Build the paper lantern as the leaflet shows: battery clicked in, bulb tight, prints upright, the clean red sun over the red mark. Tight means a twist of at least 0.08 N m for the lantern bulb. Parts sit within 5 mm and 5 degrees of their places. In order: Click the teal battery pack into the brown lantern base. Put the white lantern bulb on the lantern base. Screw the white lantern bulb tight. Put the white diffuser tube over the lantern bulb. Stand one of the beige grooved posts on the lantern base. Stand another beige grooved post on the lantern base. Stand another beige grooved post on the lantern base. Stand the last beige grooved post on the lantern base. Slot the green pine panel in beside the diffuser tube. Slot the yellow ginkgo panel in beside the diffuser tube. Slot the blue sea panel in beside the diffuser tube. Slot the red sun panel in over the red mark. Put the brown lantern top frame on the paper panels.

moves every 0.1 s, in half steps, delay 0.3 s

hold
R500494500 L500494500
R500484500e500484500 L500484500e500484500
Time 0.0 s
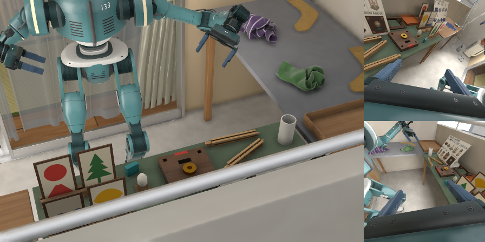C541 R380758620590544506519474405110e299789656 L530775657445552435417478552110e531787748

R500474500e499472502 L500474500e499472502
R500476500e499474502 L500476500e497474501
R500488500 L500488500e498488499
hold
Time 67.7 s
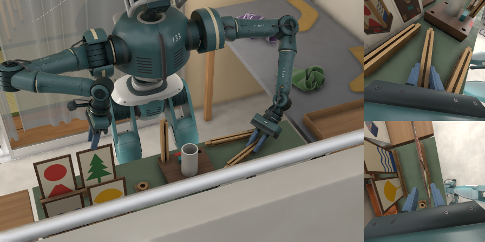C541 R429788551476596487463504593032e368734573 L569839597446565446430500571024e605758686

L497438497515482510500
L492434493520478514500
L483444489522476515500
L476450484522474515500
L473452481522474515500
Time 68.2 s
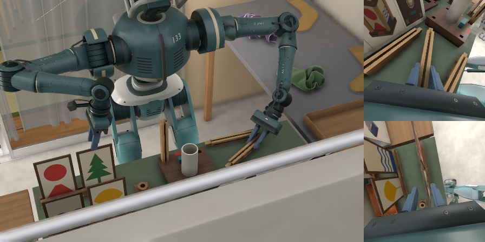C541 R429788551476596487463504593032e368734573 L569832596447566446425494566023e605755688

L468456477524474516500
L465460474524474516500
L460462470523472518500
L458464469523472518500
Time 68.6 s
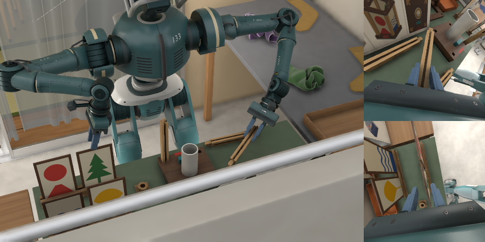C541 R429788551476596487463504593032e368734573 L564821593450569448416476548023e605752689

L455466468524474516500
L455468468524474516500
L453468465524474516500
L452472464523474513500e503518431
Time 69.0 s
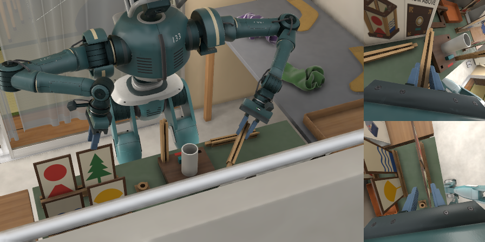C541 R429788551476596487463504593032e368734573 L556812587452572451412458524023e606756683

L452474462523474513500
L452474462524474516500
L452474464524472516500
L452474464523472513500
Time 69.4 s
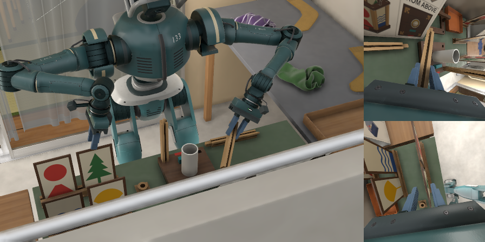C541 R429788551476596487463504593032e368734573 L546806579453576455415447499023e607762670

L452476464523474513500
L453478465522474515500
L455480466522472515500
L457480466523474513500
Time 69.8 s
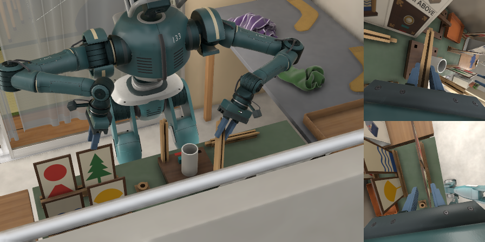C541 R429788551476596487463504593032e368734573 L535800571453579459425441472023e605765653

L456482468525474514500
L458484469522474515500
L460484472522474515500
L461484472523474513500
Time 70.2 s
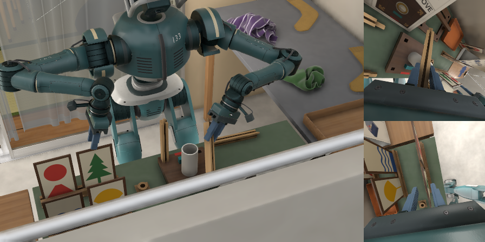C541 R429788551476596487463504593032e368734573 L525795563452580464439440447023e600766637

L463486473523472513500
L464488476522472515500
L466490476522474515500
L468492477523474513500
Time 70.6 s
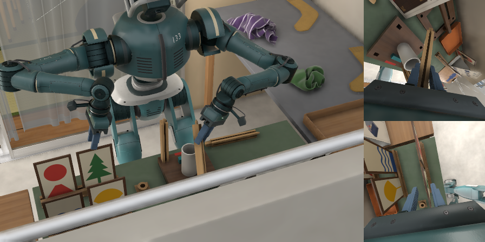C541 R429788551476596487463504593032e368734573 L516792556450581469459446426023e594765625

L469494480523474513500
L470496482523474513500
L472498483522472515500
L476500484522472515500
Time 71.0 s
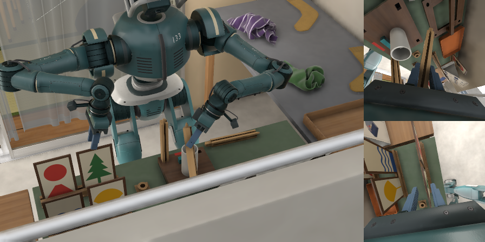C541 R429788551476596487463504593032e368734573 L508789551447581473481458411023e588765617

L477502487523474513500
L481506488523474513500
L484510492522474515500
L488512493520474514500
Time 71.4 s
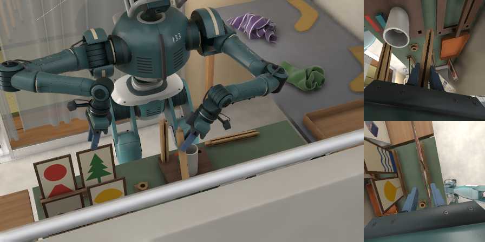C541 R429788551476596487463504593032e368734573 L502789547444579476504474404023e583766612

L491514495517476511500
L496514499514482508500
L498508499509492505500
hold
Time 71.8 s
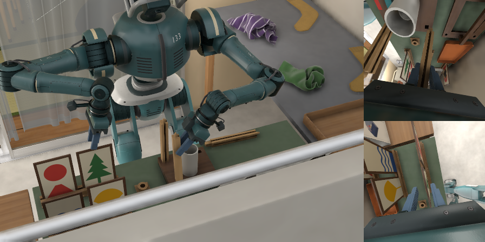C541 R429788551476596487463504593032e368734573 L498791545440577479525492403023e581768610

L500500500500500500500
hold
hold
hold
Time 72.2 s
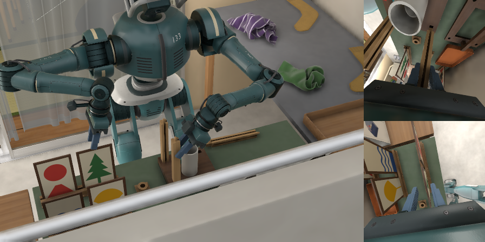C541 R429788551476596487463504593032e368734573 L498793545439576479533501406023e580769610

L502504501
L503508499
L503510499
L502512501
L500512500
L500510500
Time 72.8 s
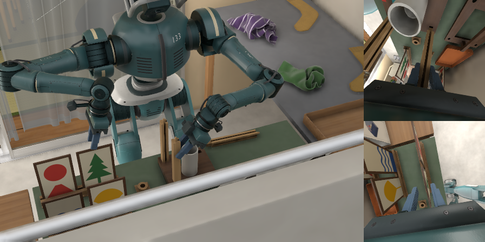C541 R429788551476596487463504593032e368734573 L498794545439576479533500406023e580769610

L500510500
L500512500
L500512500
L500510500
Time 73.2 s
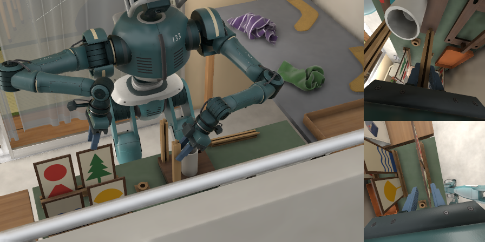C541 R429788551476596487463504593032e368734573 L498796545438576479533501406023e580771611

L502510501
L502510501
L500512500
L500510500
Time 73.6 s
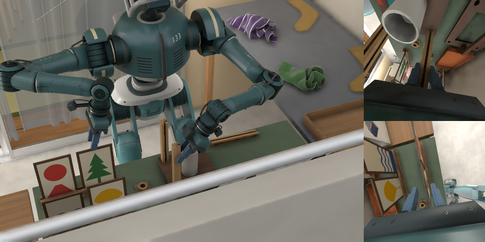C541 R429788551476596487463504593032e368734573 L498799545439576479533500406023e580772611

L500506500
hold
hold
L500502500500500500519
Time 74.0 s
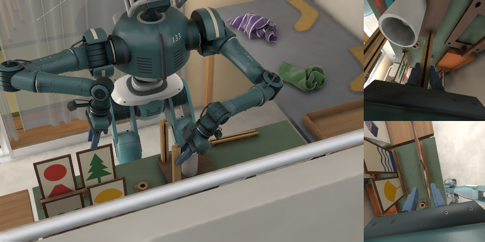C541 R429788551476596487463504593032e368734573 L498801545438576479533500406023e580773612

hold
hold
hold
hold
hold
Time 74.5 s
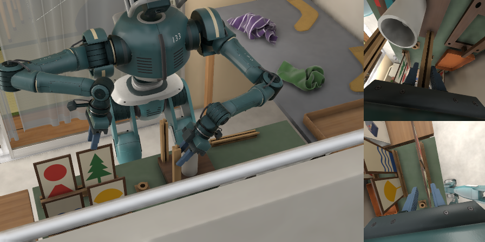C541 R429788551476596487463504593032e368734573 L498802545438576479533501406035e580773612

L512486507500498500500
L535464520498498499500
L553466540496498499500e550478543
L563492559496498499500
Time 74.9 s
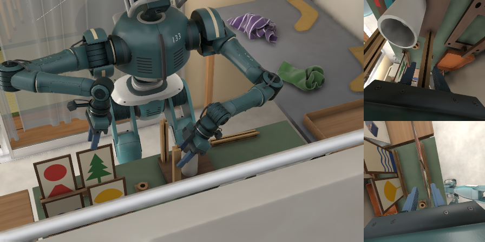C541 R429788551476596487463504593032e368734573 L498802545438576479533500406042e580773612

L568516569498498499504
L565522570497498501500
L564526572
L563528571499500502500
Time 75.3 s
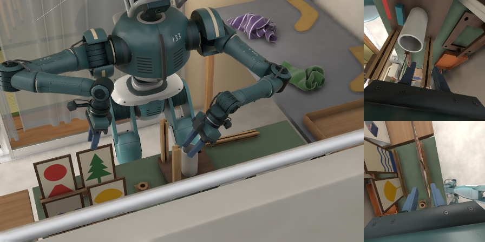C541 R429788551476596487463504593032e368734573 L508797553440576476535498406042e590770621

L561532570499500502500
L560534572499500502500
L560534572499502504500
L557536569499502504500
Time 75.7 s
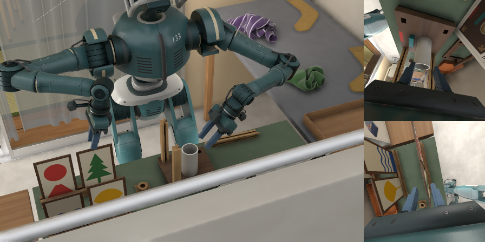C541 R429788551476596487463504593032e368734573 L523802569440575473536496407046e601771642

L557538569499502504500
L556540571500502504500
L556542571500502506500
L559542570500502506500
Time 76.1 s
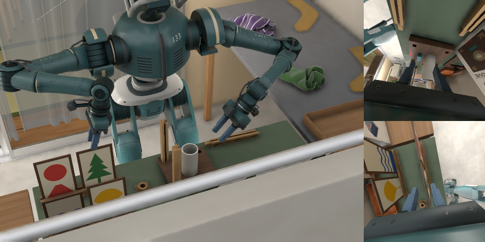C541 R429788551476596487463504593032e368734573 L536810584438574473536495407046e606768665

L558542567500504506500
L558542567501504509500
L552538561502506511500
L542530548502506511500
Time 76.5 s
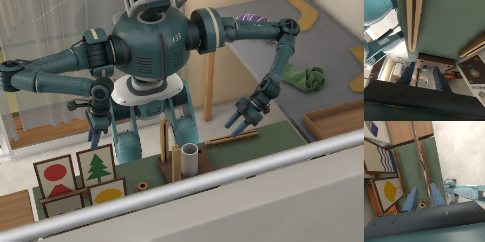C541 R429788551476596487463504593032e368734573 L549819600435571473534496406046e606758684

L528522532501506509500
L512510513
hold
hold
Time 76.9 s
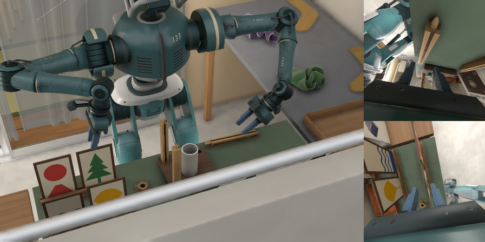C541 R429788551476596487463504593032e368734573 L560827613429566476531500405046e604751691

hold
hold
L499524497
L499548497
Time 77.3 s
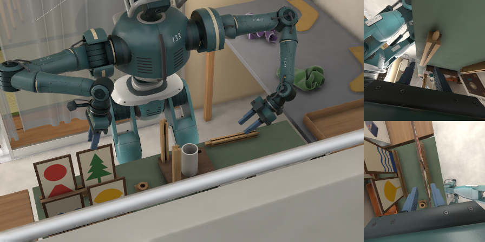C541 R429788551476596487463504593032e368734573 L562828615427565478530500404046e604752691

L501552498
L501542498
L500524500
hold
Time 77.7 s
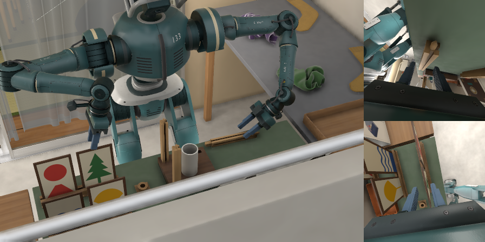C541 R429788551476596487463504593032e368734573 L561835615427565478529500404046e605755689

hold
L500500500500500500460
L500500500500500500460
L500500500500500500460
L500500500500500500464
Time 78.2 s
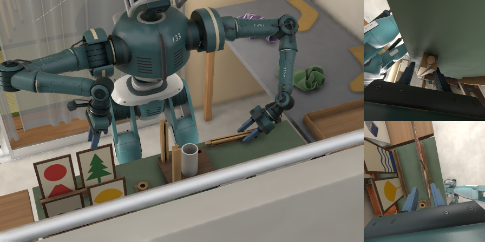C541 R429788551476596487463504593032e368734573 L561839615427565478530500404046e605758687

hold
hold
hold
hold
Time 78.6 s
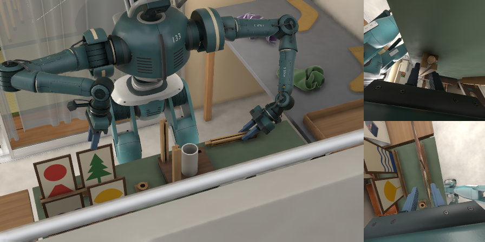C541 R429788551476596487463504593032e368734573 L561839615427565477530500404024e605758687

L499466497495506492500
L501436492490514481500
L502430484488518476500
L499440476486520475500
L496450471487522473500
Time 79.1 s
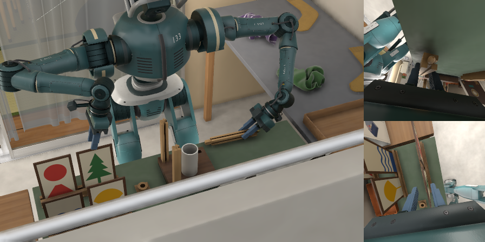C541 R429788551476596487463504593032e368734573 L562834614430567478526496404023e605756688

L496454466487522473500
L495458462487522473500
L494460461484522475500
L490462460484522475500
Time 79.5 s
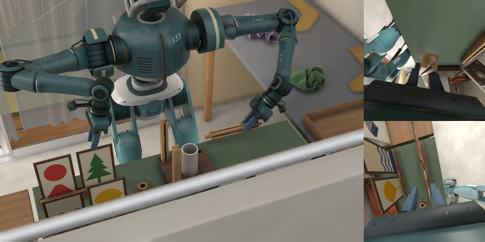C541 R429788551476596487463504593032e368734573 L561822609441579481509483402023e605752689

L489464457487520473500
L487466456487520473500e507522449
L485468456485522473500e505518442
L480468456485522473500
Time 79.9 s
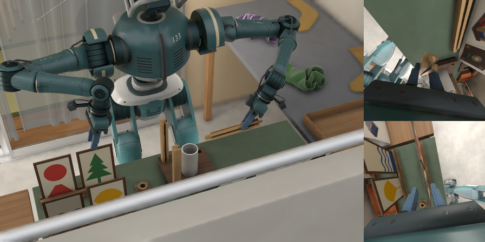C541 R429788551476596487463504593032e368734573 L560813600455587481488473405023e606756683

L477468455485522473500
L476466452485522473500
L471468452485520471500
L467468451487520472500
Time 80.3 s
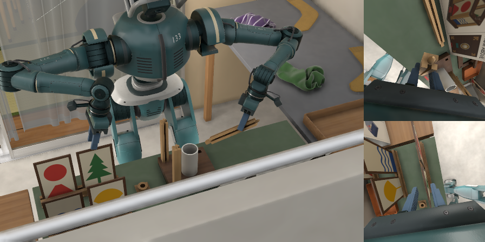C541 R429788551476596487463504593032e368734573 L556806590470593477467467412023e607761671

L466468450487522473500
L466470450485522473500
L463470451485522473500
L458472452487522473500
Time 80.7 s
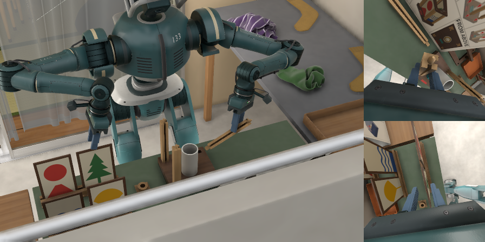C541 R429788551476596487463504593032e368734573 L549798579486595471446468422023e605765652

L458476452485520473500
L460480454485520473500
L462484460485522473500
L469490464487522473500
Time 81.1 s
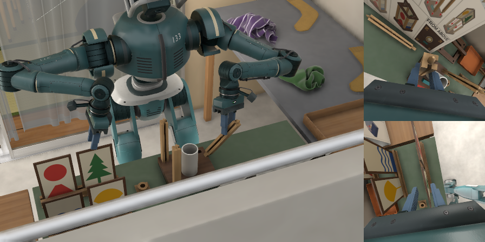C541 R429788551475596487463504593032e368734573 L541792568500592462428473436023e599764634

L474498468487520473500
L480506475485520473500
L486512482487522473500
L491514490490518477500
